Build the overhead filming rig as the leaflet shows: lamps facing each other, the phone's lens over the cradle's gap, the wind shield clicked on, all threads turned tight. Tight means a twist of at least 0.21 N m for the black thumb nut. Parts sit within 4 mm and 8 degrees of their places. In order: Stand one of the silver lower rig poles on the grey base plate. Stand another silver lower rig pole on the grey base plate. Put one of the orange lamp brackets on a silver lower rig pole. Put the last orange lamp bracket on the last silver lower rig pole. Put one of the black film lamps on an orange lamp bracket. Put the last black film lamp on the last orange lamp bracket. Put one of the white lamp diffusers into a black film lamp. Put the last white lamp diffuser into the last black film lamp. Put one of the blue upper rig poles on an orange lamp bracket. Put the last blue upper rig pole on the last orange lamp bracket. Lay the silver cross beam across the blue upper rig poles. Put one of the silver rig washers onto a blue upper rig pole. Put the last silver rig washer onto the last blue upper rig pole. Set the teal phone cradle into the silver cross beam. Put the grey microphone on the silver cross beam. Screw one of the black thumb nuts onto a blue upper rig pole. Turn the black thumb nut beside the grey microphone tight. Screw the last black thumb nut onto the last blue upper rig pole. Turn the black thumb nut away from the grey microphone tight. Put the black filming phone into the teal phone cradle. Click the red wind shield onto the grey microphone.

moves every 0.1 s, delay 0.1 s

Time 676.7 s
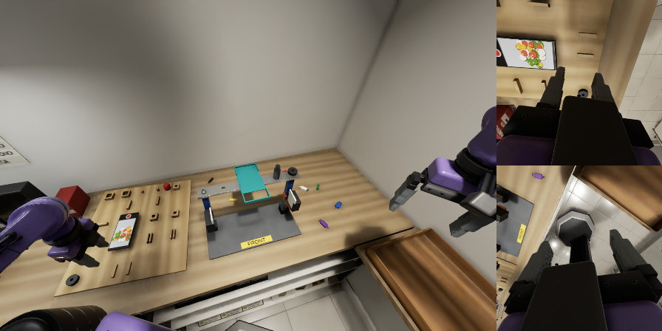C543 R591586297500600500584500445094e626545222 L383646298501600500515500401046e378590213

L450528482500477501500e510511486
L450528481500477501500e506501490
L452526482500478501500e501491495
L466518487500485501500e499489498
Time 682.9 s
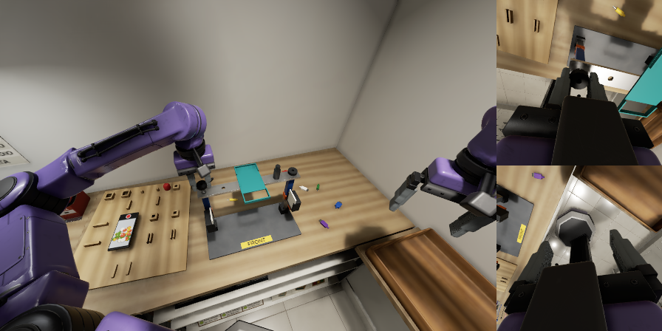C543 R591586297500600500583500445094e626545222 L466606335500600500595500532031e393574300

L500504500
L500505500
L500505500
L500505500
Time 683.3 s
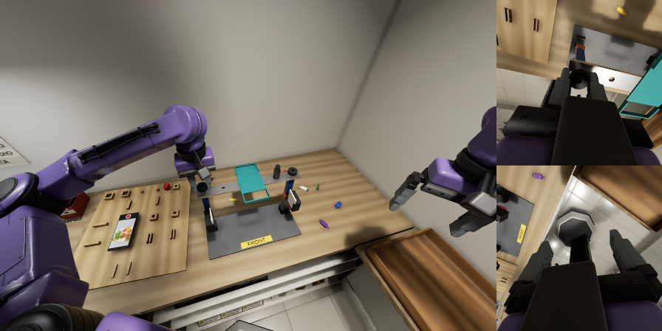C543 R591586297500600500584500445094e626545222 L466608335500600500595500532031e393575300

L500505500
L500506500
hold
hold
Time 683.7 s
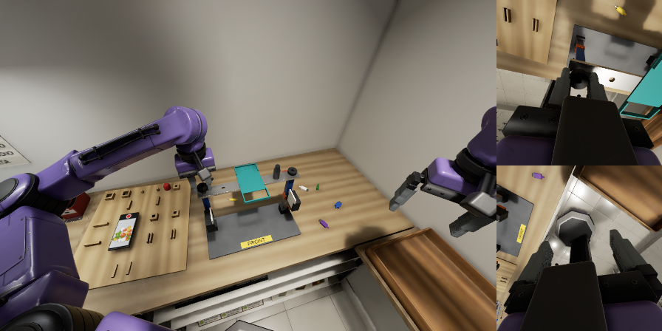C543 R591586297500600501584500445094e626545222 L466608335500600501595500532031e392575300

L499502500
L499494500
hold
hold
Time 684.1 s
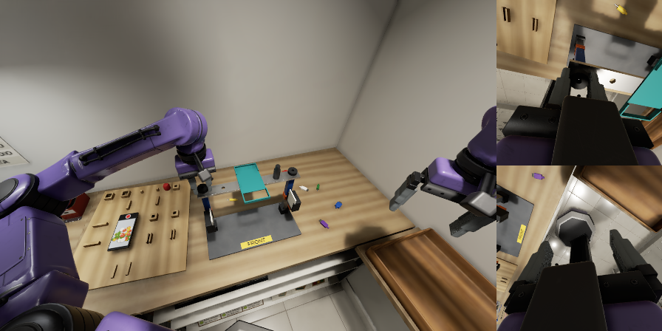C543 R591586297500600500584500445094e626545221 L466609334500600500595500532031e392575299

L499497499
L499500499
L500503500
L500504500
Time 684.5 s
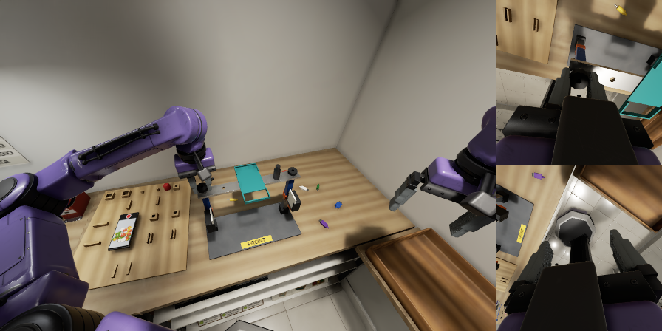C543 R591586297500600501583500445094e627545222 L466608335500600501595500532031e393574300

L500505500
L500506500
hold
hold
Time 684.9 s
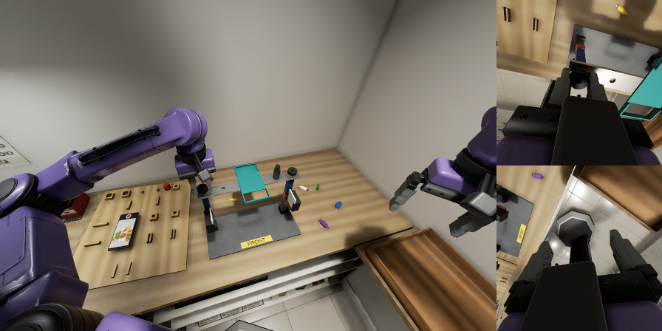C543 R591586297500600500584500445094e626545222 L466609335500600500595500532031e392575299

hold
hold
L499500500500523500500e502507502
L499500500500546500500
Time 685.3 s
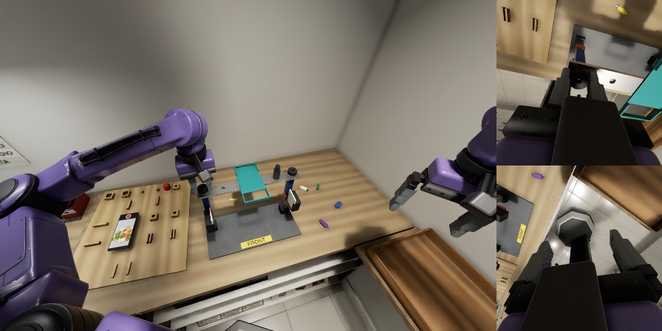C543 R591586297500600500584500445094e626545222 L466609335500600500596500527031e392575300

Re500501501 L500500500500563500500e504515503
L500500500500567500500
L500500500500568500500
L500500500500568500500
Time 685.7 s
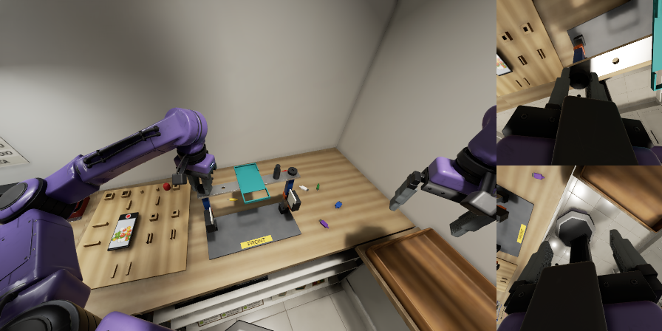C543 R591585297500600500584500445094e626545222 L466609335500600500587500450031e393580300

L500500500500568500500e501505501
L500500500500568500500e500501500
L500500500500569500500
L500500500500569500500e500500500
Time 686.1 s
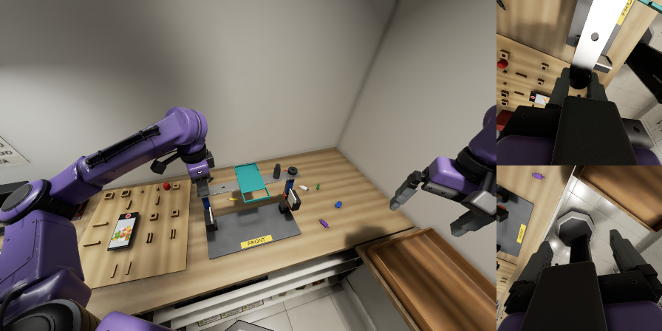C543 R591585297500600500584500445094e626545222 L466609335500600500522500402031e394581301

L500500500500569500500
L500500500500568500500e498498499
L500500500500568500500
L499500500500568500500e500499500
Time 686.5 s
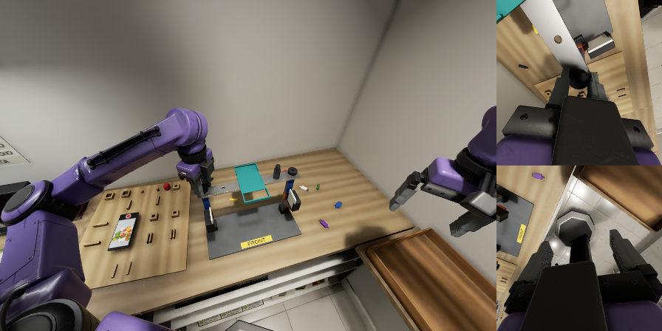C543 R591585297500600500583500445094e626545222 L466609335500600500443500418031e394581301

L500500500500568500500e500500500
L500500500500569500500e500499500
L500500500500569500500e500499500
L500500500500569500500
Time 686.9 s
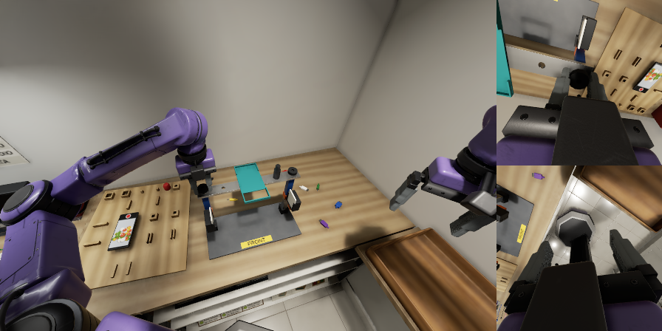C543 R591586297500600500584500445094e627545222 L466609335500600500401500488031e394581301

L500500500500568500500e500501500
L500500501500568500500e498499499
L500500501500568500500
L500500501500569500500e500500500
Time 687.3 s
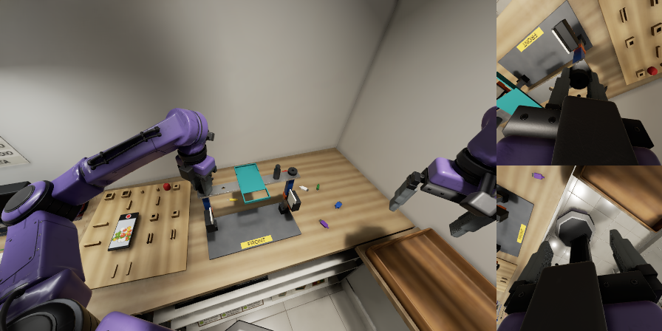C543 R591586297500600500584500445094e627545222 L466609335500600500424500565031e394582301

L500500500500569500500e500501500
L500500500500565500500
L500500500500545500500
L500500500500523500500
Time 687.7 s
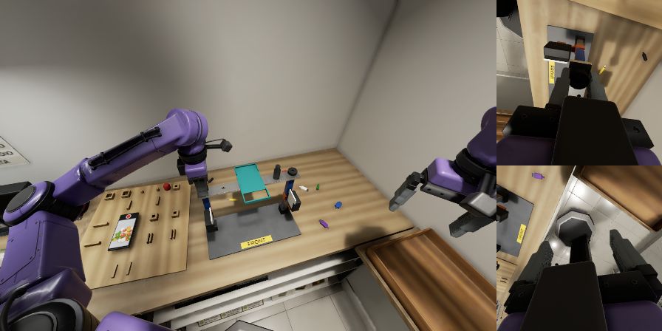C543 R591586297500600500583500445094e627545222 L466610335500600500490500599031e395583301

hold
hold
hold
L499500500500500500510
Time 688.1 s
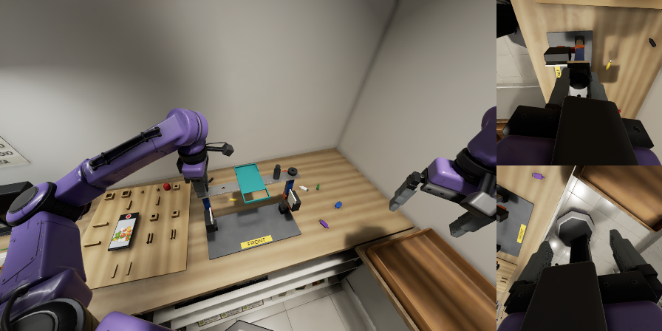C543 R591586297500600500584500445094e627545222 L466610335500600500496500600031e395583301

hold
hold
L500500500
L501500500500497500500
L501500500500478500500
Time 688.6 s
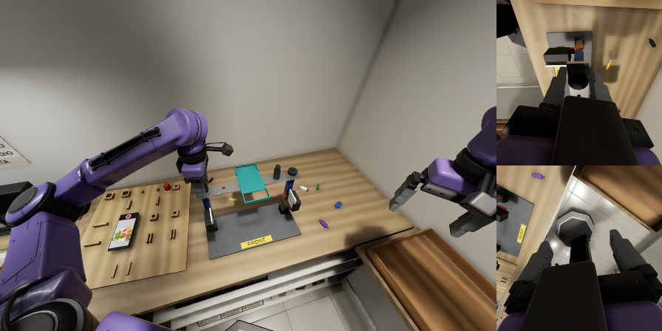C543 R591586297500600500584500445094e627545222 L466610335500600500496500600041e395583301

L500500500500456500500
L500500500500439500500e495485497
L500500500501434500500
L500499500501433500500e497486497
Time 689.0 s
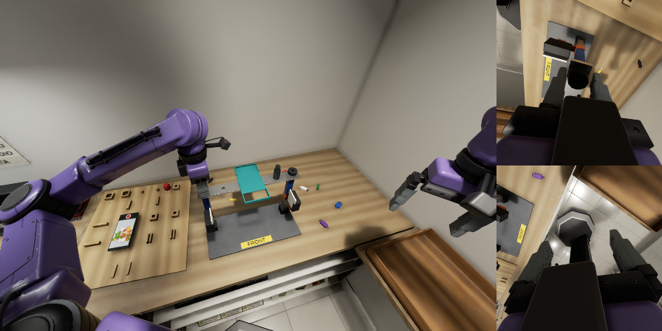C543 R591586297500600500584500445094e626545222 L466610335500600500446500584041e393578300

L500499500500433500500
L500500500500432500500e497487497
L500500500500432500500
L500500500500432500500e497491497
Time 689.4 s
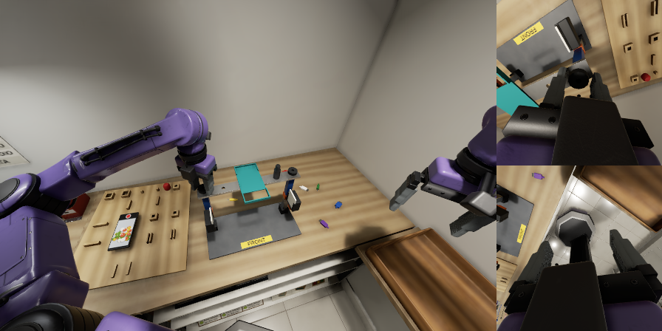C543 R591586297500600500584500445094e626545222 L466610335500600500402500518041e392573299

L500500500500433500500
L500500500500433500500
L500499500500433500500
L499499500500433500500e499489497
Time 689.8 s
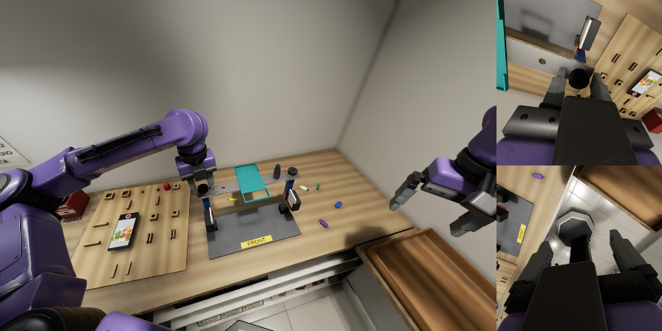C543 R591585297500600500584500445094e626545222 L466609335500600500420500440041e392569298

L499499500500433500500
L500500500500432500500
L500500500500432500500e500490498
L500500500500433500500
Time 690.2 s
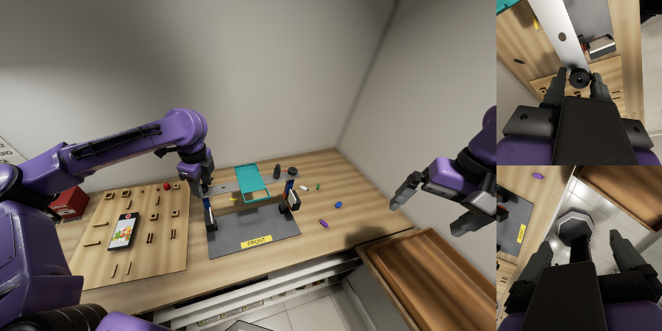C543 R591585297500600500584500445094e626545222 L466609335500600500490500401041e392565297

L500500499500433500500
L500500500500433500500e500489497
L500500500500432500500
L500500500500432500500
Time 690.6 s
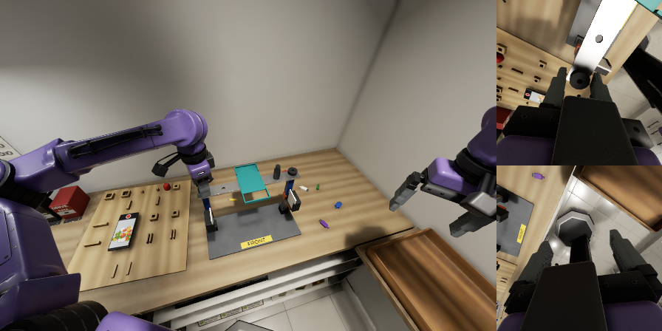C543 R591586297500600500583500445094e627545222 L466610335500600500566500425041e392562296

L500499500500433500500e501489497
L500499499500433500500
L500500499500433500500
L500500500500433500500e501490497
